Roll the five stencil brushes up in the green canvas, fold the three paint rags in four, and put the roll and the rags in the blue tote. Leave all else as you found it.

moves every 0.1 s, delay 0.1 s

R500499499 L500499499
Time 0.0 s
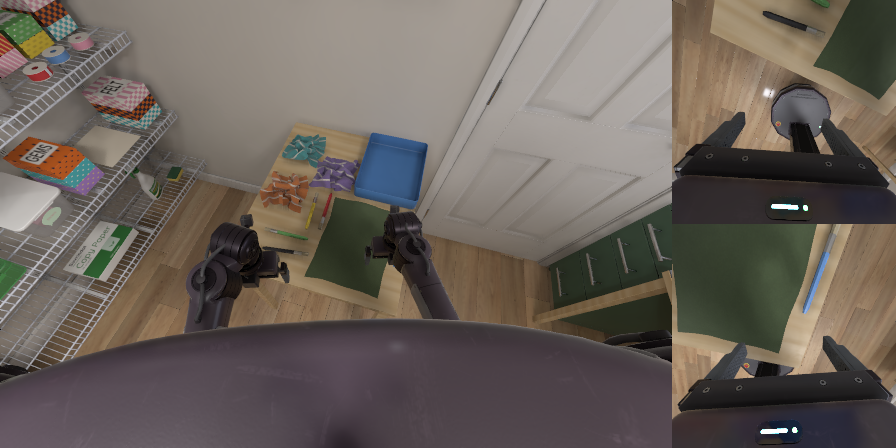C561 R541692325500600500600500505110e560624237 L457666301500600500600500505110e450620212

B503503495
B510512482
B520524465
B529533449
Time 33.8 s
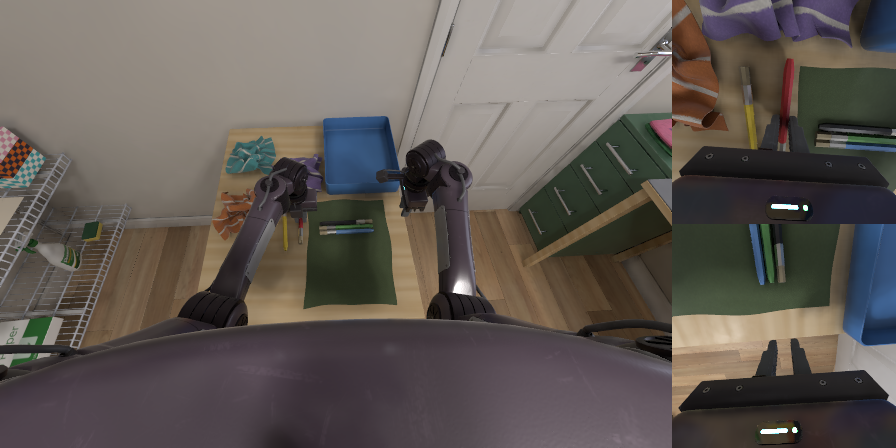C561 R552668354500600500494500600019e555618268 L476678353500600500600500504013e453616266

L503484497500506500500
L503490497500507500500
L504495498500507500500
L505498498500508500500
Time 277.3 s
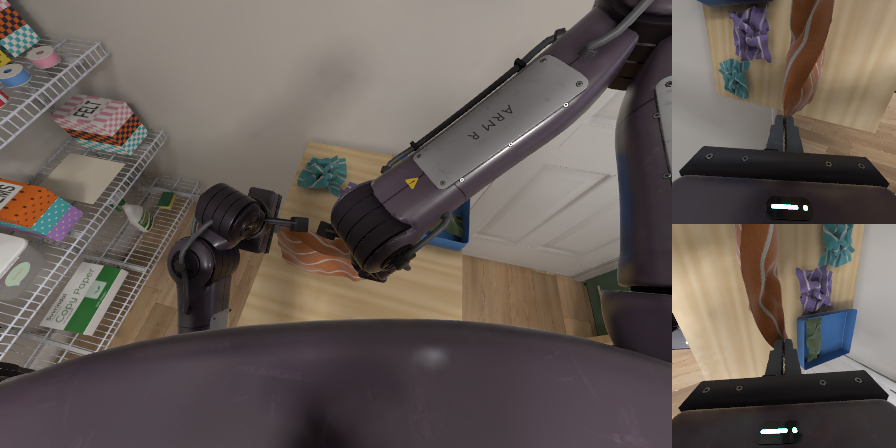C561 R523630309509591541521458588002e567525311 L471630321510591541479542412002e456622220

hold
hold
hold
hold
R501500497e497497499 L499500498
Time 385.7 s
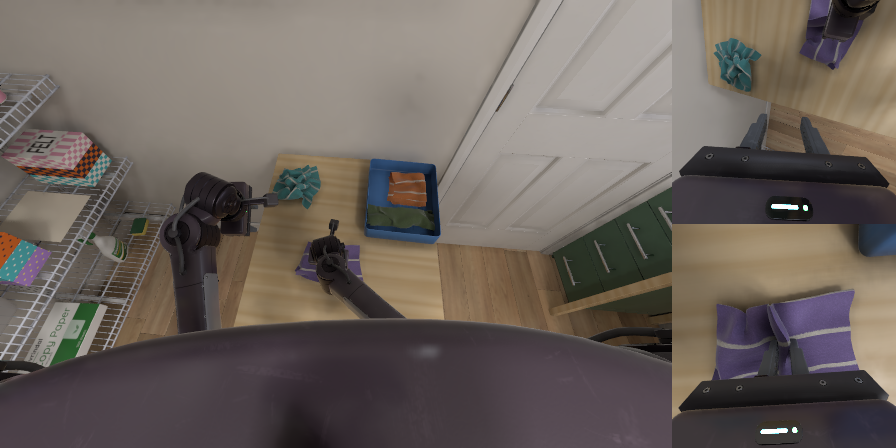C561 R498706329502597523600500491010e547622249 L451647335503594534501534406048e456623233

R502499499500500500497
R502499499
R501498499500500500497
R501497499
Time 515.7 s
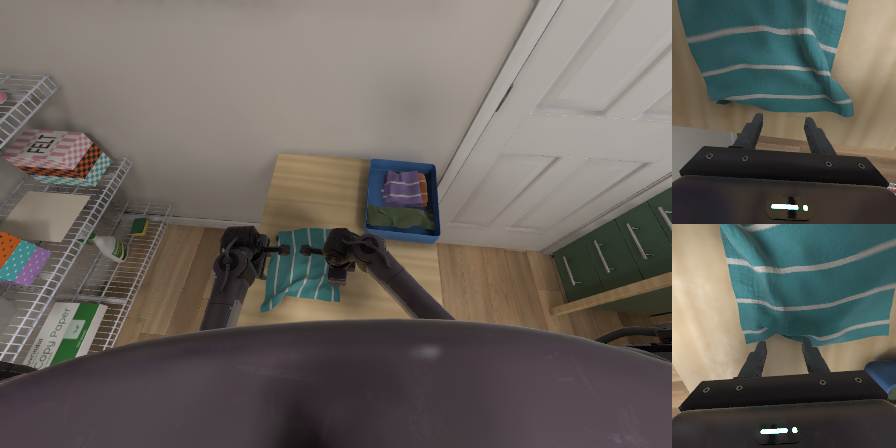C561 R506697320500600501509499600050e561623253 L451694323501600504491504401059e448623229

R508497527 L504506514495500501500
R506498521 L504504510497500500500
R505498514 L503502506498500500500
R503498507 L502501502
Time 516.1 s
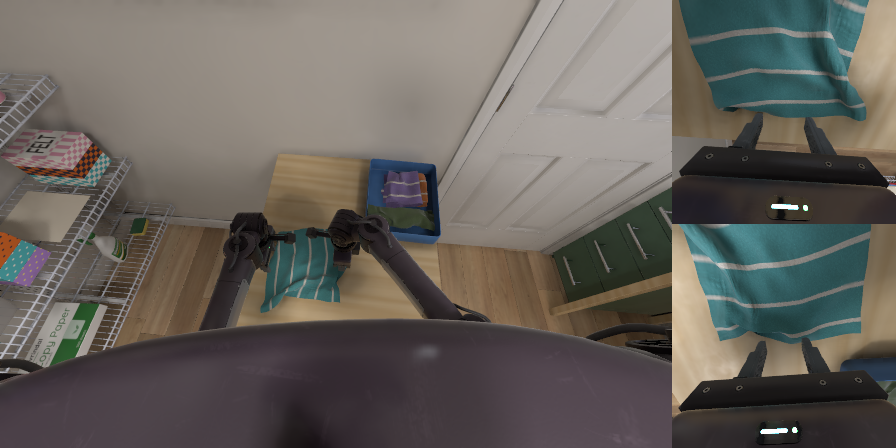C561 R508696329500600500509500600050e558621258 L452696327500600499491499400059e448624238

hold
hold
R500502498500500500508 L500501497
R500504498500501500500 L500505495500499500500
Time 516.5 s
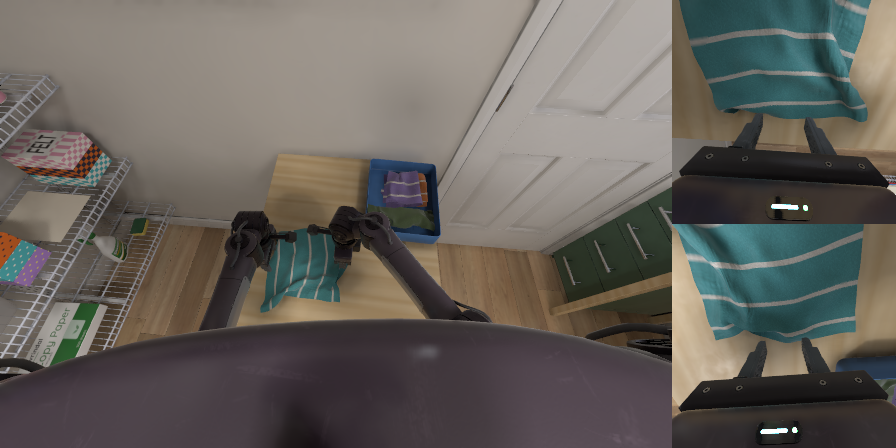C561 R508696329500600500509500600050e558621259 L452696327500600499491500400059e448624238

R499507497500502500500 L500508493500497500500
R499509497500503500500 L501510491500497500500
R499510497500503500500 L501511491500498500500
R499510497500502500500 L500511492500498500500
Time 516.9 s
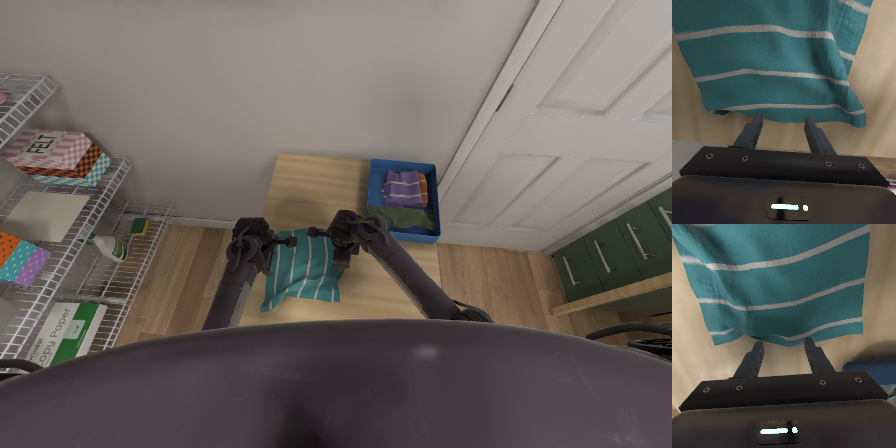C561 R508701328500600499513501599058e559621260 L452701323500600499495499400059e449624236

R500510498501501500500 L500510495
R501510499 L501509497
R500509499 L501508499
R500509499 L500507499
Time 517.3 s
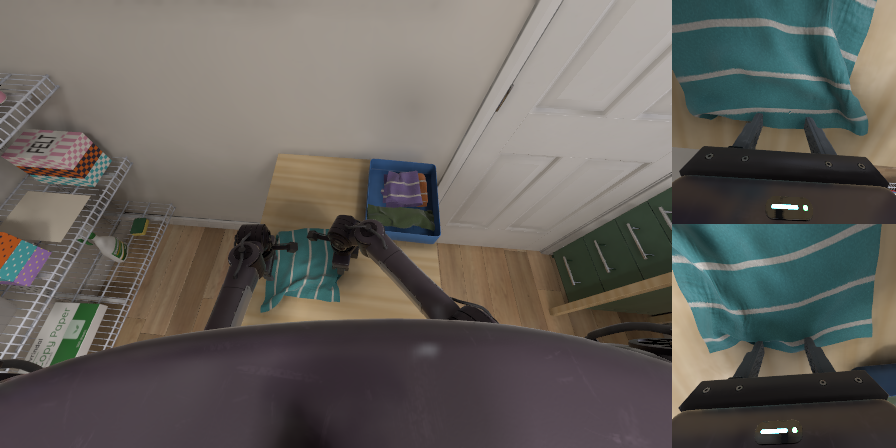C561 R508706327500600500514500599058e559621261 L452706323500600499496499400059e449624236

R500507499 L500506499
R501504499 L500504499
L500501499501500500497
L500501499500500500496
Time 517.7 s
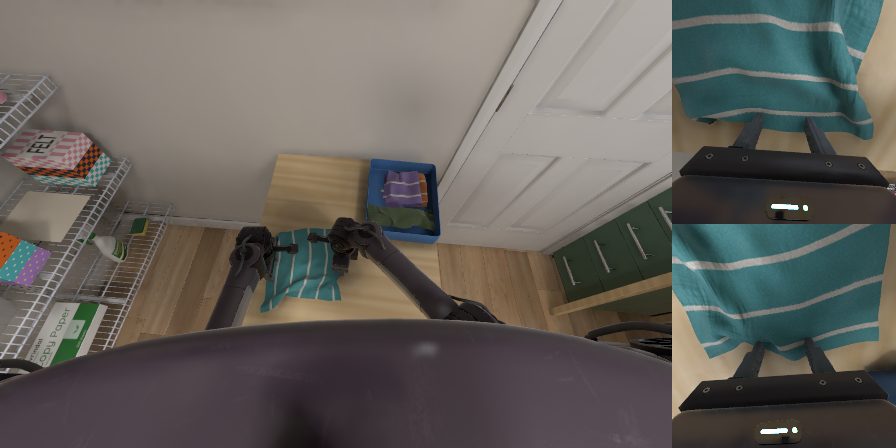C561 R508707328500600500514500599058e559620263 L452707323500600500496500400059e449624237

L500501499500500500508
hold
hold
hold
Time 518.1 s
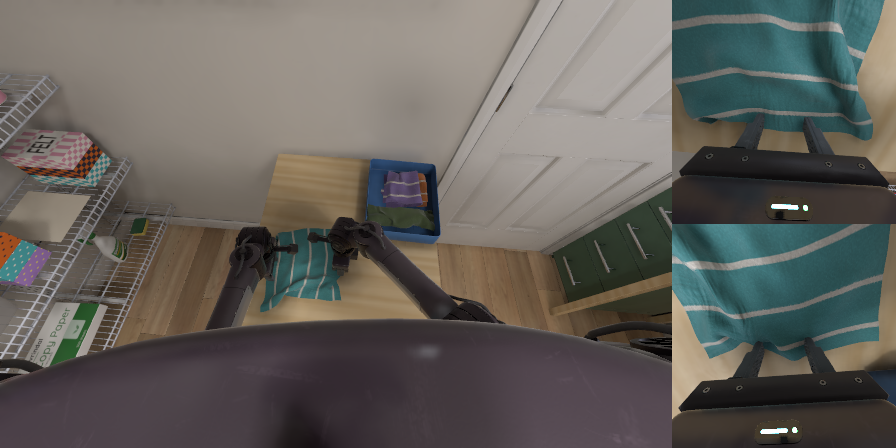C561 R508707328500600500514500599058e559620263 L452707323500600500496500400057e449624237

hold
hold
hold
R500502499500500500497 L500501498500500500497
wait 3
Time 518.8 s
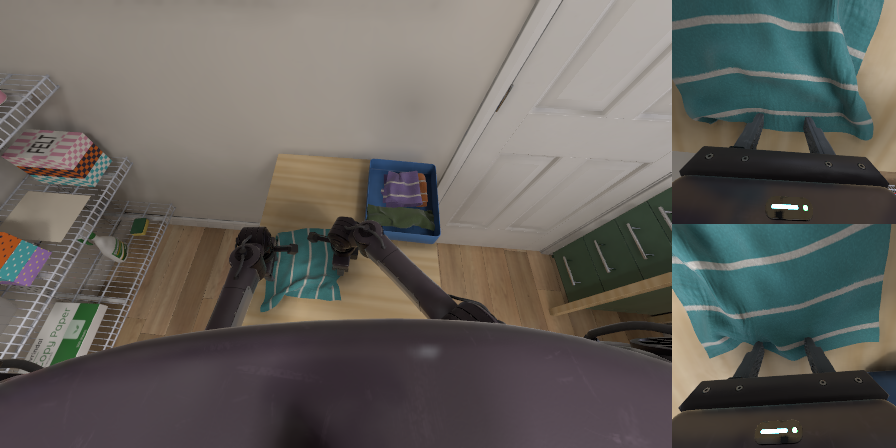C561 R508707328500600499513501599056e558620263 L452707323500600500496500400054e449624237

R501501499501501499497 L500501499499500500497
hold
R501502499500500500497 L500501499500500500497
hold
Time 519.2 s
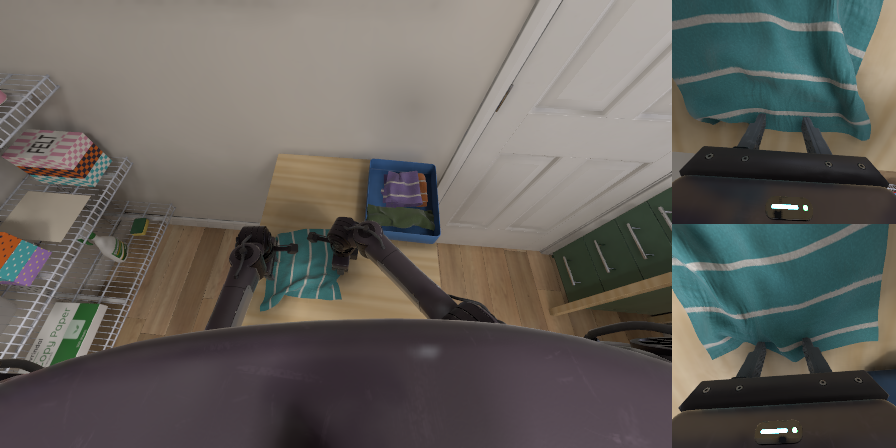C561 R508707328500600499514501599050e558620263 L452707323500600500496500400049e449624237

R501501499501500500497 L500501498500500500497
hold
R501501499501500500497 L500501498500500500497
hold
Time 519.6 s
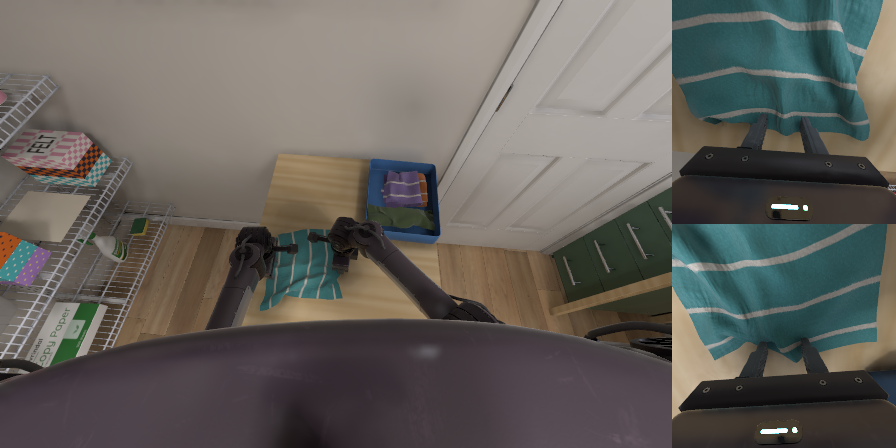C561 R508707328500600500514500599045e559620263 L452707323500600500496500400043e449624237

R501502499500501499497 L500501499500500500497
hold
R501501499500500500497 L500501499499500500497
hold
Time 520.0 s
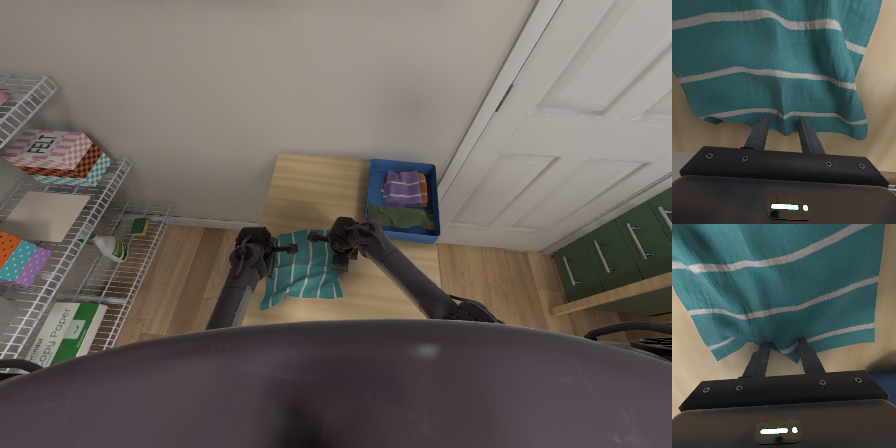C561 R508707328500600499514501599039e558620263 L452707323501600500496500400037e449624237

R501502499501500500497 L500501499500500500497
hold
R501501499500500499497 L500501498500500500497
hold
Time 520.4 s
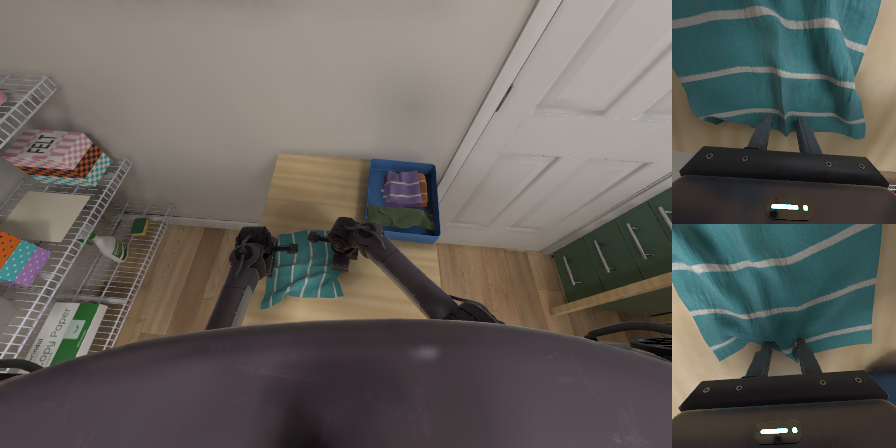C561 R508707328500600499514501599034e558620263 L452707323501600500496500400032e449624237

R501502499501500500497 L500501499500500500497
hold
R501502499500501500497 L501501498500500500497
hold
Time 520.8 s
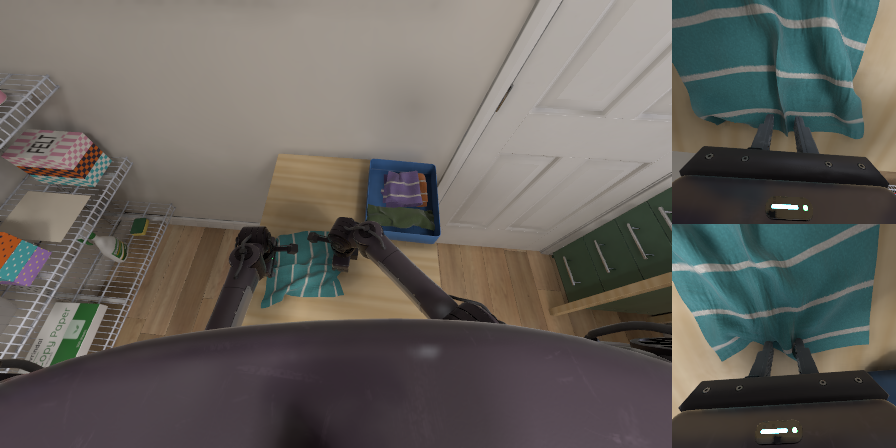C561 R508707328500600500514500599028e558620263 L452707323501600500496500400026e449624237

R501502499500500500497 L500501499499500500497
hold
R501501499501500499497 L500501499500500500497
hold
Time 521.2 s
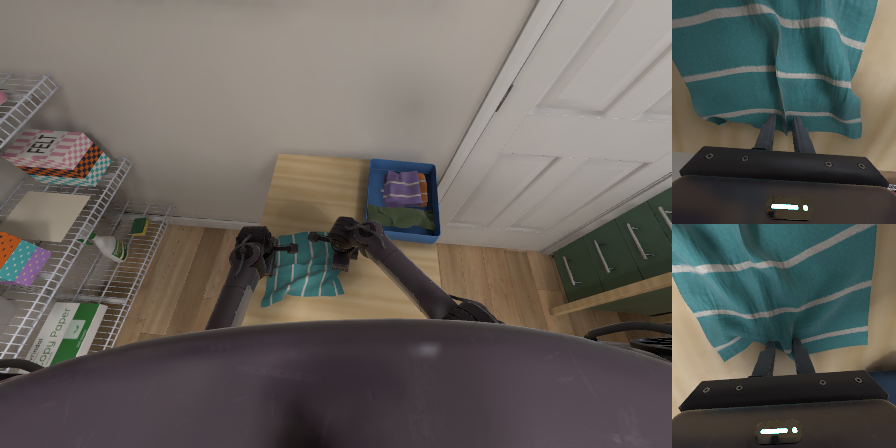C561 R508707328500600499514501599023e558620263 L452707323501600500496500400020e449624237

R501502499500500500497 L500501498500500500497
R501502499500500500500
R501502499500500500497 L500501498500500500497
hold
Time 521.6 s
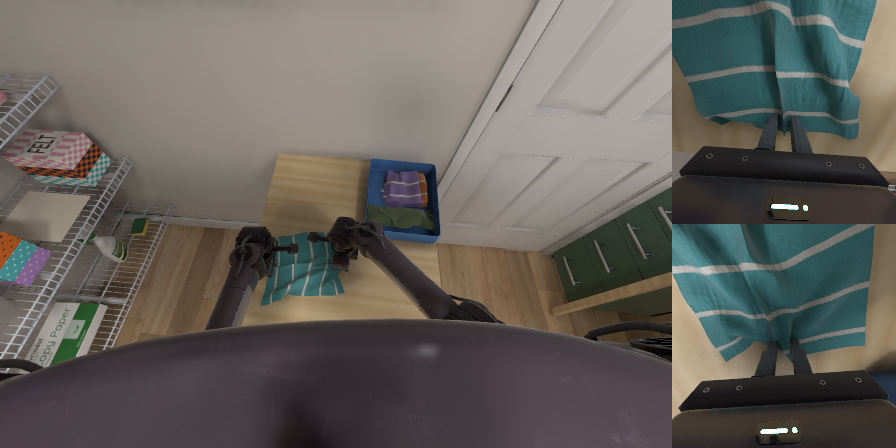C561 R508707328500600500514500599018e558620263 L452707323501600500496500400016e449624237

R501501499501501499497 L500501499500500500497
hold
R501502499500500500497 L500501499500500500497
hold
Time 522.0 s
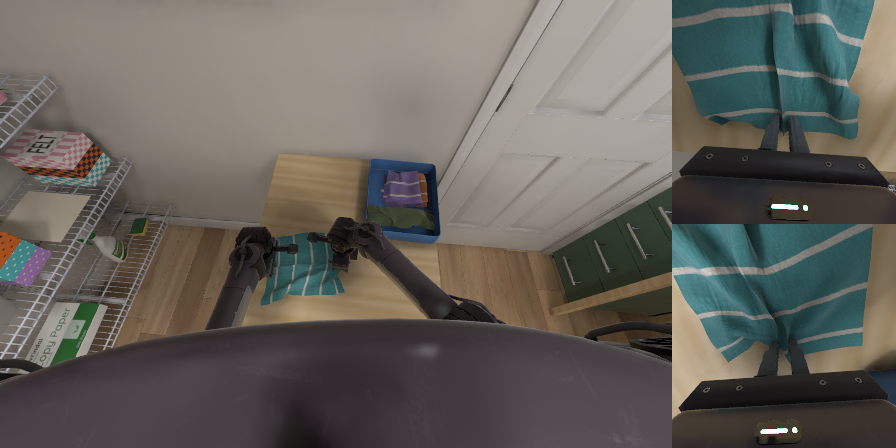C561 R508707328500600500514500599013e558620263 L452707323501600500496500400011e449624237

R501502499500500500497 L500501499499500500497
hold
R501501499500500500497 L500501499500500500497
hold
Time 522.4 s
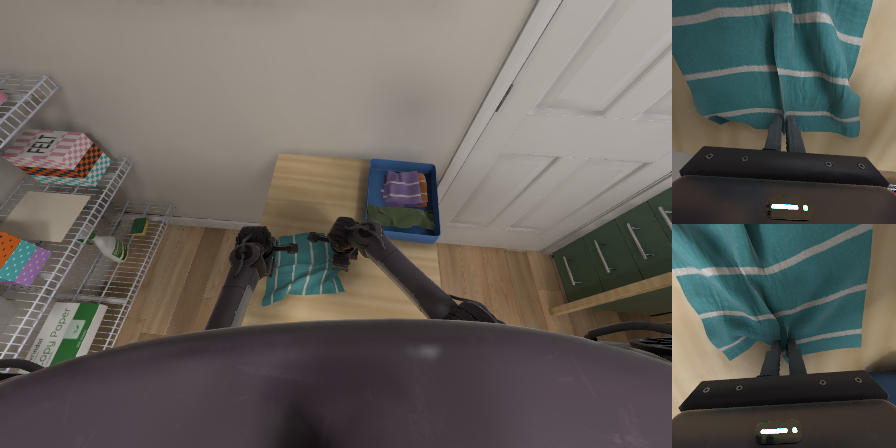C561 R508707328500600500514500599006e558620263 L452707323501600499496500400003e449624237

R501502499500500499497
hold
hold
L500501498500500500507
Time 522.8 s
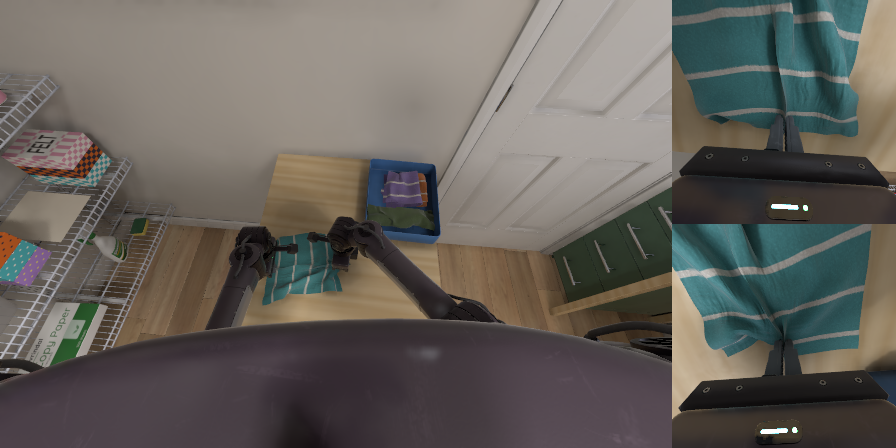C561 R508707328500600499514501599003e558620263 L452707323501600500496500400003e449624237

hold
R501501499501501500507
hold
R501502498500500500500
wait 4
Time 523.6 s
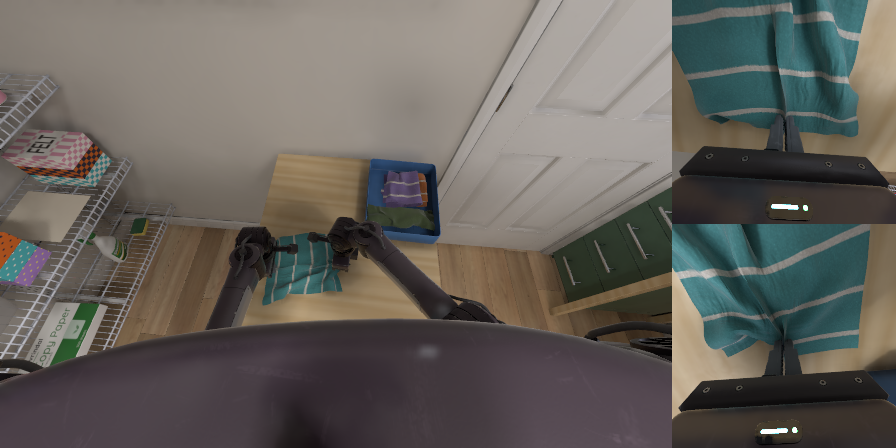C561 R508707328500600500514500599003e559620263 L452707323501600500496500400003e449624237

hold
hold
hold
hold
hold
R501501499
hold
hold
hold
L500500499
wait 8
R501498499500500500490 L500498499500500500490
R501496499501500500500 L500495499
R501492499501499500500 L501491501501500500500
R502487499501499500500 L501487501502500500500
